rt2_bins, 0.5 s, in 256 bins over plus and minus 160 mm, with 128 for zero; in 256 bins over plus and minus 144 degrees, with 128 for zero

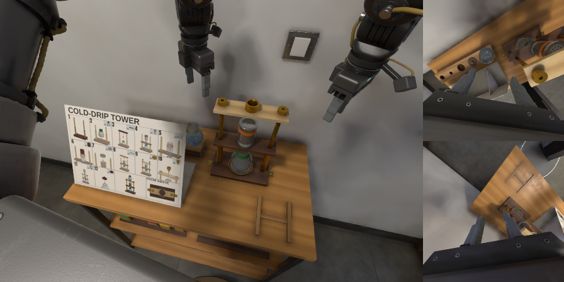R 600 -123 348, 0 0 -100, -87 49 0, 42. L 603 259 331, 0 0 -100, -55 -83 0, 76. Base. Head 21 49. Camera 122 28 692, 61 23 -76, 36 -93 0

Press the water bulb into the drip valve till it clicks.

0 128 128 128 128 128 128 157 130 148 40 128 128 132 80 128 128 128 128 128
